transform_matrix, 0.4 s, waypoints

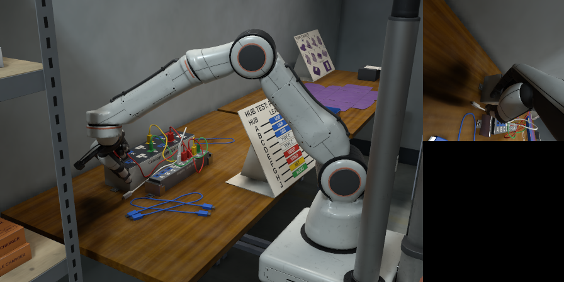R 696 93 954, -14 -49 -86, 94 -33 3, 9, tips 21 45 177, 22 87 178, 8 62 105, -14 57 94, -30 55 84. Base. Camera -224 1035 1560, 50 -79 -36, -84 -54 1
matrix: 0.295 0.945 -0.141 0.696 0.810 -0.326 -0.488 0.093 -0.507 0.030 -0.861 0.954; gripper: 0.009; thumb: 0.021 0.045 0.177; index: 0.022 0.087 0.178; middle: 0.008 0.062 0.105; ring: -0.014 0.057 0.094; little: -0.030 0.055 0.084
base: 0.000 0.000 0.000

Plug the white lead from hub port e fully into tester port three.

matrix: 0.356 0.924 -0.143 0.685 0.778 -0.377 -0.503 0.091 -0.518 0.068 -0.852 0.914; thumb: 0.021 0.046 0.177; index: 0.022 0.088 0.178; middle: 0.009 0.062 0.106; ring: -0.014 0.057 0.095
